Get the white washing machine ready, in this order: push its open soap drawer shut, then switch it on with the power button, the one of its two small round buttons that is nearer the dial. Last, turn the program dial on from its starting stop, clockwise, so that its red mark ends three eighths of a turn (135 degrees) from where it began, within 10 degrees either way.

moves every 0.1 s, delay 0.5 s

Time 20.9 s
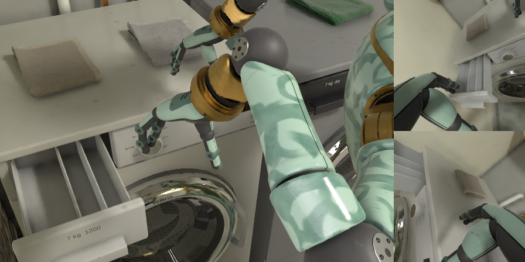C539 R502617437500600500408500540080t513490603i518589604m503590605e567538430 L497598359500600500592500460081t513510603i518411604m503411605e534574299

R502500500 L502500501
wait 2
L501499500e497504501
R501500501 Le496506501
hold
Le497505500
L502500501t500499500i500501500m500501500
L500503501501499500500t500491501i500509501m500509500
L496506500503497501500t500495501i500505501m500502500
L490511499507494502500t500479503i500514502m500509500
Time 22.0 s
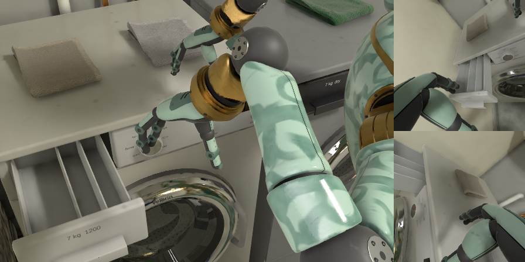C539 R502616437500600500408500540080t513490603i518589604m503590605e567538430 L497598359500600500592500460081t513510603i518411604m503411605e533575300

L485517498511491502500t500495500i500504500m500505500
L483522497513490502500m500505500
L482525497514489503500t500499500i500501500m500502500
L482526496514488503500t501479499i500514500m500509500
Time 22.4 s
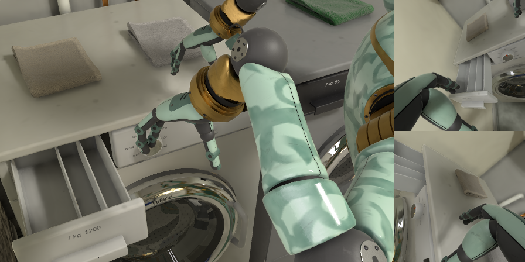C539 R502617437500600500408500540080t513490603i518589604m503590605e567538430 L497598359500600501592500461081t513508604i518414605m503412605e533577300

L483527495514487503500t500502500i500499500m500501500
L485528493514487503500t500506499i500496499
L487529492515488504500e512504495
L488530491515488504500
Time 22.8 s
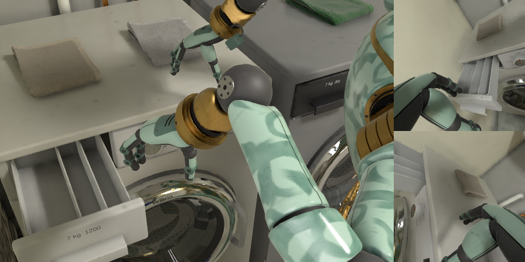C539 R502616437500600500408500540080t513490603i518589604m503590605e567538430 L490606358497599515596507473063t513497605i518423606m504420605e537582297

L490530490514488503500
L491530490514488503500
L491531491514488503500
L490530497514488503500
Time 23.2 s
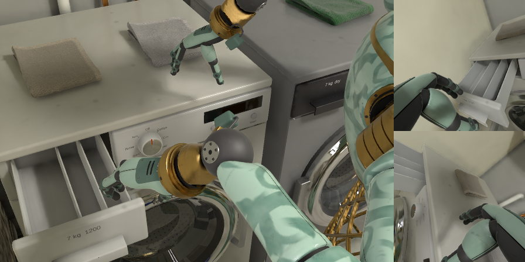C539 R502616437500600500408500540080t513490603i518589604m503590605e567538430 L482618356488593535599515494056t513493605i518425606m504423605e543587294

L489527504513488502500
L488523509513488502500
L488518515513489503500
L490511520511491503500e456492533
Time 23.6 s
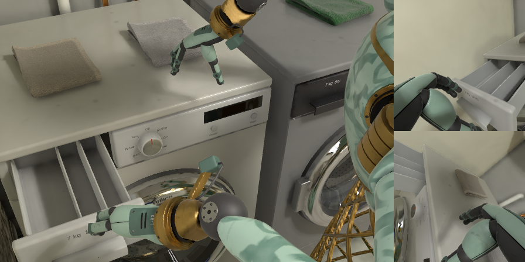C539 R502616437500600500408500540080t513490603i518589604m503590605e567538430 L476631352476583551597518515065t513499605i518422605m504422605e546589293

L493505520507495502500
L495501517504498501500
L495499516
L492499520
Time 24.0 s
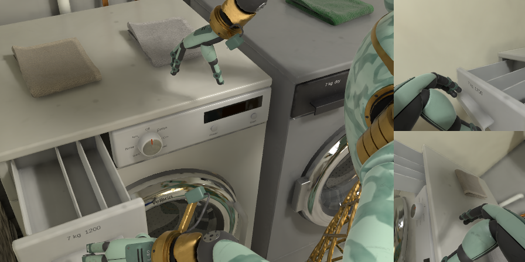C539 R502616437500600500408500540080t513490603i518589604m503590605e567538430 L471643353464570561592516536065t513499605i518422605m504422605e535587298

L488499527i501501500
L486499532499500500500
L484499536
L484499537
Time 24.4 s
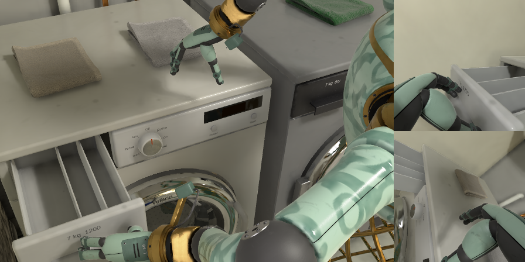C539 R502617437500600500408500540080t513490603i518589604m503590605e567538430 L466647362457562566588514545065t513499605i518421605m504422605e521585309

L484499537i501501501
L484499537
L484499537
L485499536
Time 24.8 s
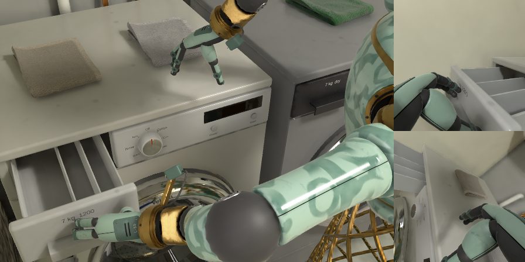C539 R502616437500600500408500540080t513490603i518589604m503590605e567538430 L461646372456562566588514546065t513499605i517422605m504422605e514585319

L487499532i501501500
L489499527
L492499519
L496499513
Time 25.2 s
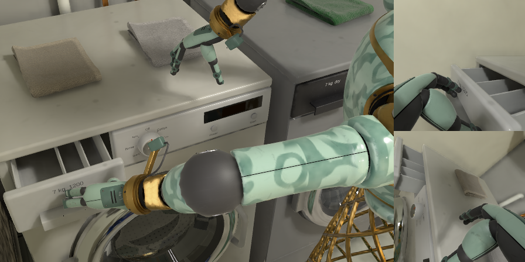C539 R502616437500600500408500540080t513490603i518589604m503590605e567538430 L453646388456562565588514546065t513500605i517422606m504422605e508586335

L498499509
L498499508
L498500508
R501501502 L498500508i502501500
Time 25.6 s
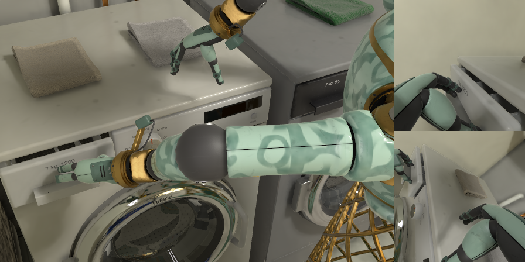C539 R502617437500600500408500540080t513490603i518589604m503590605e567538430 L447646402456562565588514546065t513500605i518422606m504422605e507588349

Li503501500
L499501507
hold
L499501507t503499500
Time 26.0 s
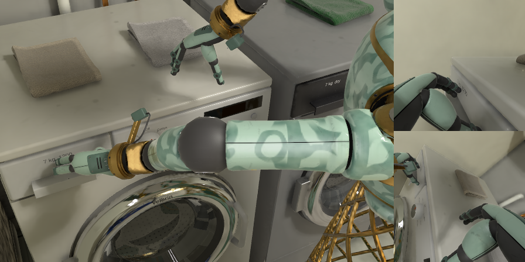C539 R502616437500600500408500540080t513490603i518589604m503590605e567538430 L445646406456562565588514546065t513500605i517422605m504422605e507589353

L501501505501501499500i504501500
L504501500503500498500t504499501i505501501
L510501493505499495500i505502501
L520501482509496493500t505500500i504503501
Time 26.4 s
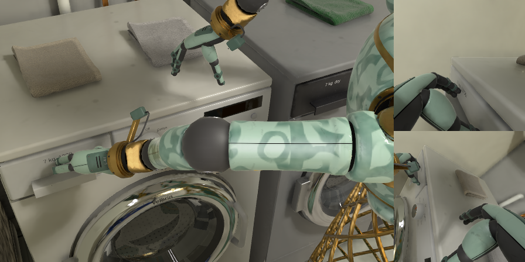C539 R503616436500600500408500540080t513490603i518589604m503590605e567538430 L445646407456562565587514547066t511500604i515422605m504422605e507590354

L529501477512494491500t502500500
L537503479513493490500t499500500i498500500
R503499497 L540506489513493489500t498501500i497499500
L540509503514493488500
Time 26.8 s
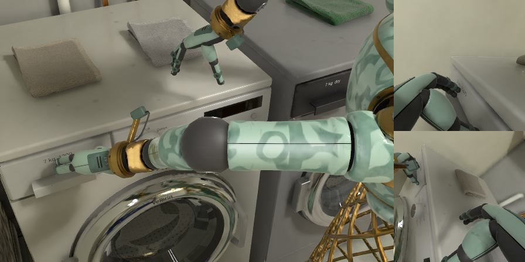C539 R502617437500600500408500540080t513490603i518589604m503590605e567538431 L445646407456561566587512547065t511499604i517420605m504422605e507589354

L539511513513493488500
L538512518513493489500e501517506
L537512519513493489500
L537511517514493489500
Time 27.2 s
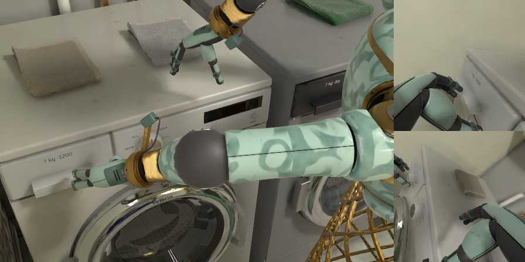C539 R502617437500600500408500540080t513490603i518589604m503590605e568538429 L456647400458556572584492554064t515499605i521423606m504422605e507587342

L538510516514493489500
L538511516513493489500
L537511517513494489500
L537511518514494489500
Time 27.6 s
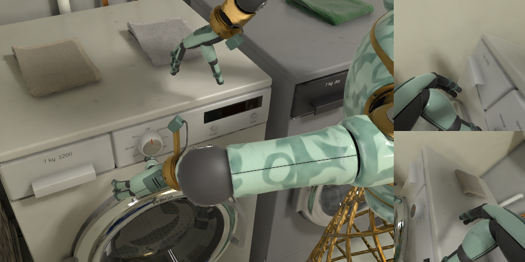C539 R502617437500600500408500540080t513490603i518589604m503590605e567538430 L473652404459547578574467559065t513499605i518422606m504422605e507592342

L537511518514493488500
L537511518513493488500
L534510520513494489500
L529508523512494490500
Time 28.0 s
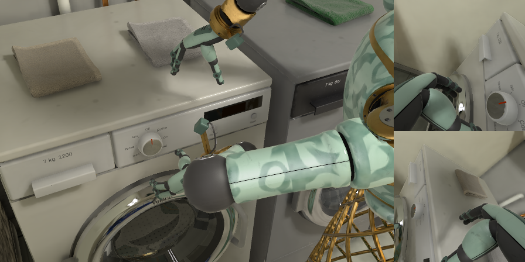C539 R502616437500600500408500540080t513490603i518589604m503590605e568538430 L489656411457538582559443557065t513499605i518422606m504422605e509600347

L521506523510495492500
L511504519508496494500
L504501512505498496500
L502500505
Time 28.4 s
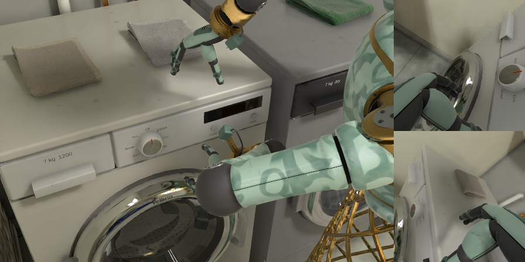C539 R502617437500600500408500540080t513490603i518589604m503590605e567538430 L505661419454528584542423549065t513499605i518422606m504422605e513610353

L501500501
hold
hold
hold
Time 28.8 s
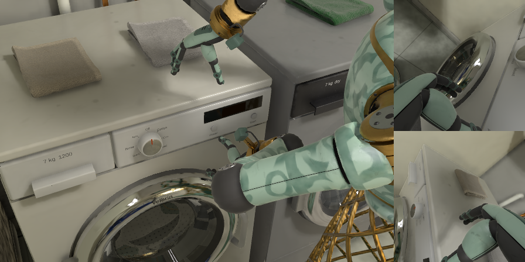C539 R502617438500600500408500540080t513490603i518589604m503590605e567538430 L513663429450521584528412539065t513500605i518422606m504422605e518617360

L498499504
L495498508
L495498510
L496499509500499500500
L498499507
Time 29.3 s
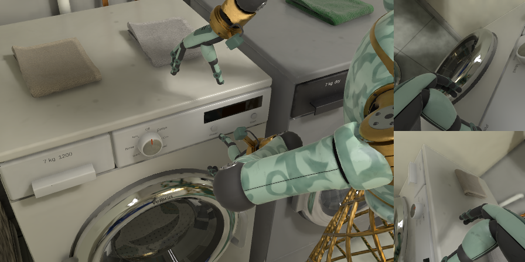C539 R502617437500600500408500540080t513490603i518589604m503590605e567538430 L514664430450521584526411537065t513500605i518422606m504422605e518617361

L498499506
L498500505
L498500505
hold
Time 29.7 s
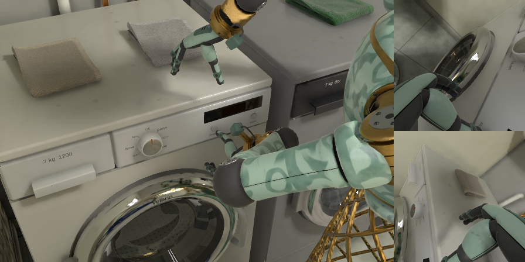C539 R502617437500600500408500540080t513490603i518589604m503590605e567538430 L512663433450521584526411537065t513500605i518422606m504422605e518616363

hold
R501501502
hold
L499500504
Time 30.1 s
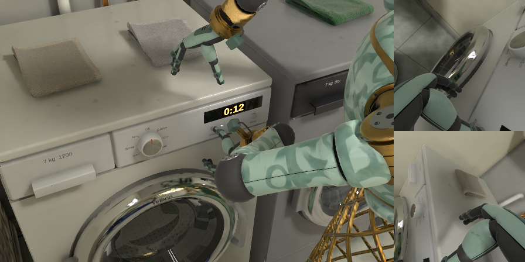C539 R503616437500600500408500540080t513490603i518589604m503590605e567538430 L511663435449520584526411537065t513500605i518422606m504422605e519616365

L500500500500500499500
L502500493502500499500
L503499482504501498500t501500499
R502499499 L501497472507501497500
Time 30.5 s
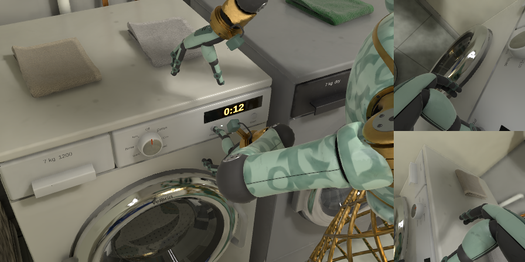C539 R503617437500600500408500540080t513490603i518589604m503590605e567538430 L511663435450520584526411536065t512499605i518422606m504422605e519616365

L488492468510501496500e490494455
L474488470512502495500t500500501
L465485474513502495500t500500501
L461484478513502495500
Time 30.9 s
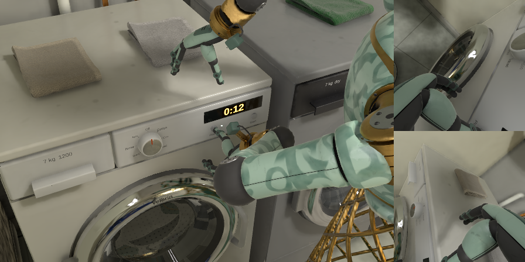C539 R502617438500600500408500540080t513490603i518589604m503590605e567538430 L511663434450518585525409534065t512500605i518422606m504422605e518616363

L461484482512502496500
R502500501 L463485486511502496500
R502500500 L470489497510502496500
L478494508508502497500
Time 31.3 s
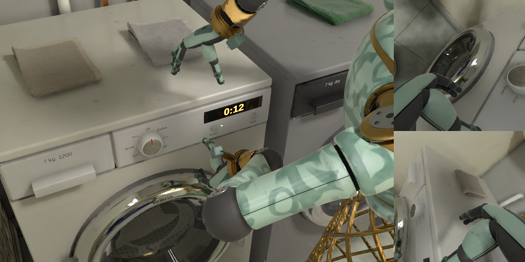C539 R503616437500600500408500540080t513490603i518589604m503590605e567538430 L505660422453509588521404521065t513500604i518422606m504422605e514613345

L486497514505501499500
L493499515502500500500t500497500i500503500m500504500
L496500512t500490500i500511500m500512500
L497500509t500490500m500512500
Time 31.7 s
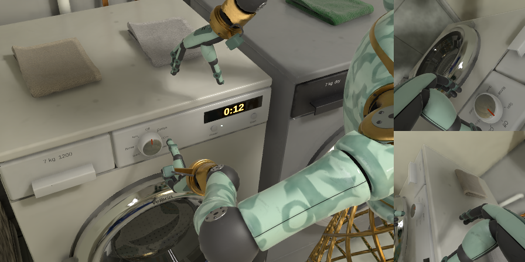C539 R502617437500600500408500540080t513490603i518589604m503590605e567538430 L486652414456495590513401500065t513500605i518422606m504422605e513605330

L499500505500500500500t500490500i500510500m500511500
Lt500492500i500500499m500505500
L502499501t500496499i500504499m500502499
Lt501480496i499514498m500507498
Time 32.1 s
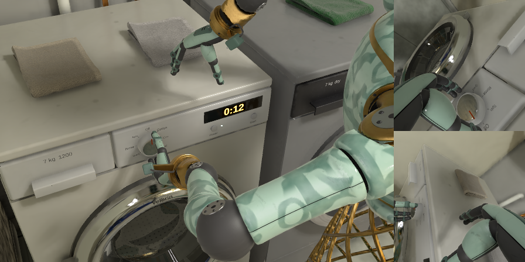C539 R502617437500600500408500540080t513490603i518589604m503590605e567538430 L480651419458490590511401494062t513498605i518423606m504423605e513606333

Lt503466490i499525495m500513496
Lt503462488i499527494m500514496
L501499500500500501500t504460486i499530492m500518496
L501499501497500507500i499529492
L501499501494500514500t504463487i499527493m501516496
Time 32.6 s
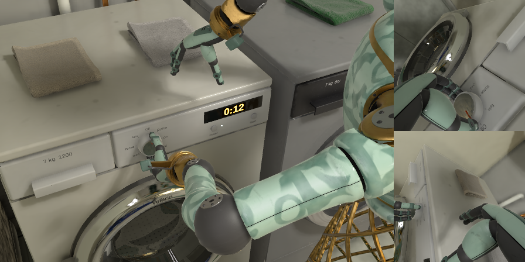C539 R502617437500600500408500540080t513490603i518589604m503590605e567538429 L479651421458490590511401494045t513489605i518431605m504432605e512606335

L501499501490500522500t502468491i499523495m501513497
L500499501486500529500t500474493i500519496m501510497
L500498501484500534500t498481496i500515498m501508498
L501498501483500537500t498486498i500512499m501507499
L501498501482500538500t498488498i500510499m501506499
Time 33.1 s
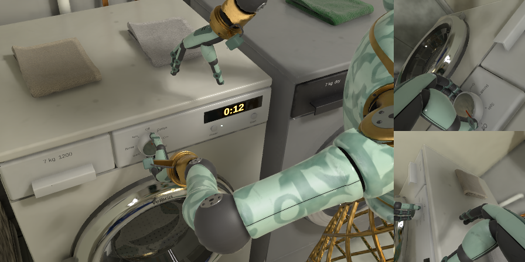C539 R502617437500600500408500540080t513490603i518589604m503590605e568538429 L479651421458490590518402497041t514488605i518433605m502435605e512606336

L501498501482500537500t500487498
L502498501482501537500t501482497i500513498m501508498
L502498501482501538500t502474494i500519496m501511497
L502498502483501538500t502468491i499523495m501513496
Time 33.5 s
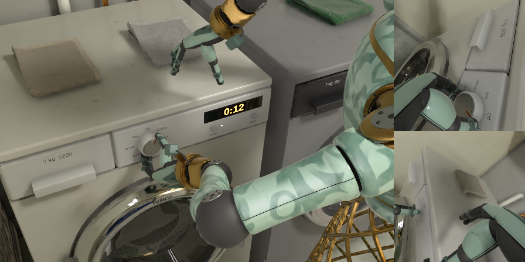C539 R502617437500600500408500540080t513490603i518589604m503590605e567538430 L479651421462492592552416514042t514488605i518433605m503435605e512608339

L503498502483500537500m501514496
L503498501482500537500t503468491
L503498502481501537500
L503498502482501535500t503471493i500521496m501512497
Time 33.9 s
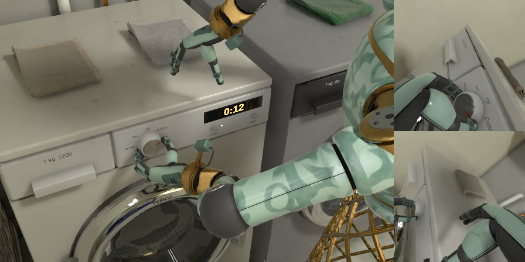C539 R502617437500600500408500540080t513490603i518589604m503590605e568538429 L479651421466498594590470532043t512489604i518433605m503434606e514613346

L503499502484501532500t503474494i500519496
L503499502488501525500t503476495i500517497m500510498
L504499502491501518500t503479496i500515497
L503499502495500509500t504481497i500514498m500509498
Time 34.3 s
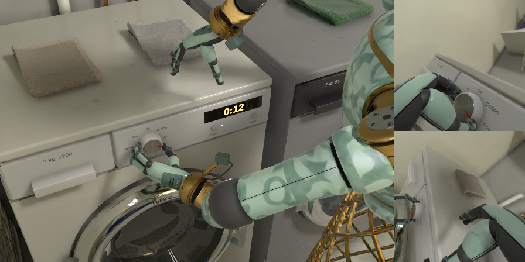C539 R502617437500600500408500540080t513490603i518589604m503590605e568538429 L479651421465503594589531532042t512488604i517433605m503434605e517617353

L503500502498500503500t505482497i499513498
Lt504482497
Lt504478496i499515498m501510498
Lt503482497i500513498m501508498
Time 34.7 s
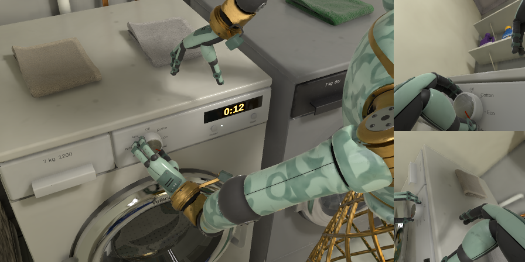C539 R502617437500600500408500540080t513490603i518589604m503590605e568538429 L479650421463507593567571521042t510488604i518433605m503434606e521621358

L503499501t501494500i500505500m500503500
Lt500501500i500499500m500499500
L504500500t500502500i500498500m500498500
L504500499t501503500i500497500m500497500
L505500495t501505500i500497500m500496500
L506499490t501511500i501489500m501489500
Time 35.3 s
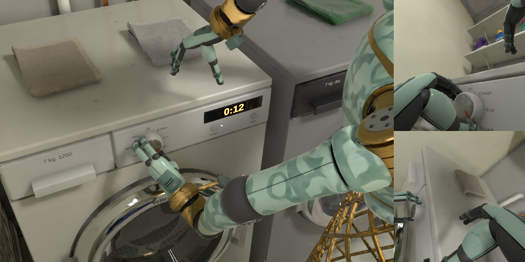C539 R502617437500600500408500540080t513490603i518589604m503590605e568538429 L479650421462507592562576520043t512489604i517433605m503434606e522622360

L508498484498500499500t501517499i501481498m502479498e492495481
R501500500 L510497479496500498500t501516499i501484499m501481499
R501500500 L512493475491500495500m501489499
L513490474487500494500m500498500
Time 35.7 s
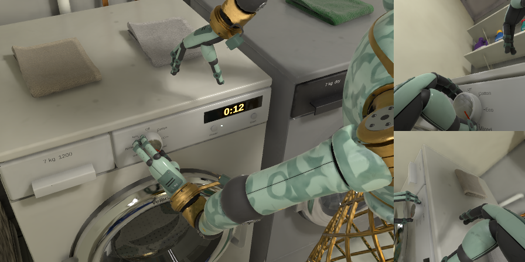C539 R502617437500600500408500540080t513490603i518589604m503590605e568538430 L479650421462507592563575519048t511491604i517430605m502431606e522622359

L513489476486501494500
L512490479487501494500
L510492484491500495500
L507495490494500497500
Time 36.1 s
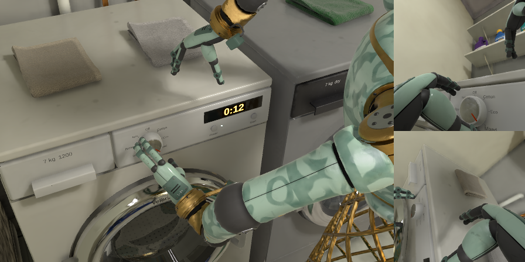C539 R502616437500600500408500540080t513490603i518589604m503590605e568538430 L483650414463511592564575517081t512506604i518412605m503413605e518619351

L504498495
hold
hold
hold
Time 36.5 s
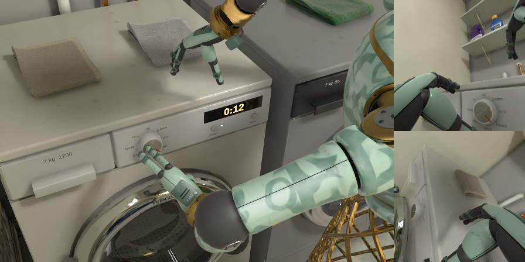C539 R502616437500600500408500540080t513490603i518589604m503590605e567538430 L487647404465530588570571504081t513511603i518412605m503410605e512606337

hold
hold
L502499501
hold
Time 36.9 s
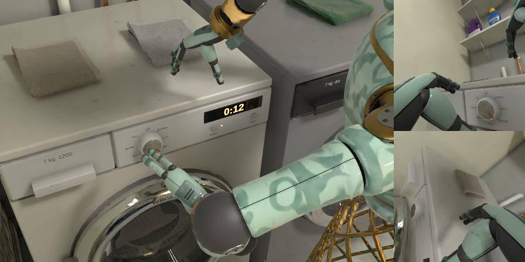C539 R502617437500600500408500540080t513490603i518589604m503590605e567538430 L489645400466538586573568499081t513511603i518412605m503410605e511602333

hold
hold
hold
hold
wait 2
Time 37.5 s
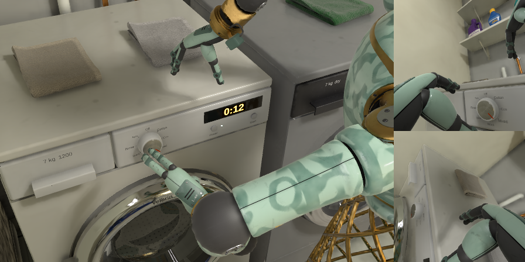C539 R502616437500600500408500540080t513490603i518589604m503590605e567538430 L489645400466538586573568499081t513511603i518412605m503410605e511602333

hold
hold
hold
hold
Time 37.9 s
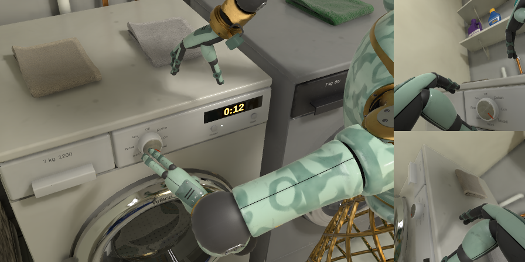C539 R502616437500600500408500540080t513490603i518589604m503590605e567538430 L489645400466538586573568499081t513511603i518412605m503410605e511602333

hold
hold
hold
hold
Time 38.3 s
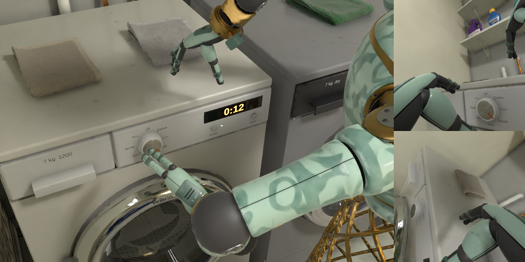C539 R502616437500600500408500540080t513490603i518589604m503590605e567538430 L489645400466538586573568499081t513511603i518412605m503410605e511602333

done
